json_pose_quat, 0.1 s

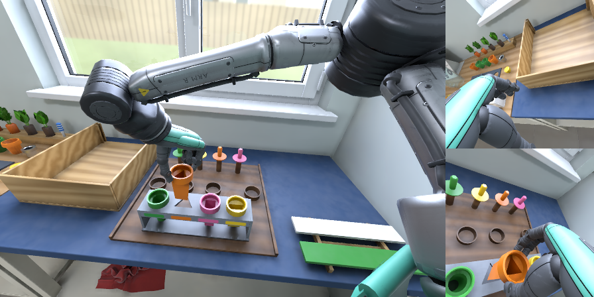R 456 -96 203, 0 0 -100, 42 -91 0, 47, tips 15 13 124, 23 75 125, 6 75 125, -10 43 56, -22 42 51. L 506 316 259, 0 0 -100, -100 0 0, 96, tips 15 12 123, 21 -106 124, 4 -106 125, -13 -107 122, -28 -104 102. Base. Head -25 24. Camera 147 -40 454, 76 -39 -52, -42 -90 6
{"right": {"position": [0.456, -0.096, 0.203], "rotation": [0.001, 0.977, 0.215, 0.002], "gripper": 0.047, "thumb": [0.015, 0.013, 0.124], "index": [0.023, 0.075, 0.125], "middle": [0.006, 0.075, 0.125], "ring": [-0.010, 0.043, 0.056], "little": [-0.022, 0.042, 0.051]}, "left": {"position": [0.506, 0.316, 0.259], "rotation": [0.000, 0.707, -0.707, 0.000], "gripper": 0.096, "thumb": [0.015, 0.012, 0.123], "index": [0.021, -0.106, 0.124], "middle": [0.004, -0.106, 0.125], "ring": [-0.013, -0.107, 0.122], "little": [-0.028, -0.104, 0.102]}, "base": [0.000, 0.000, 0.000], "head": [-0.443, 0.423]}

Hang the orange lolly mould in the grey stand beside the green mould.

{"right": {"position": [0.456, -0.096, 0.194], "rotation": [0.009, 0.976, 0.219, -0.010], "gripper": 0.032, "thumb": [0.016, 0.028, 0.122], "index": [0.023, 0.068, 0.124], "middle": [0.006, 0.066, 0.122], "ring": [-0.010, 0.043, 0.055], "little": [-0.021, 0.042, 0.051]}, "left": {"position": [0.506, 0.316, 0.260]}, "head": [-0.441, 0.424]}
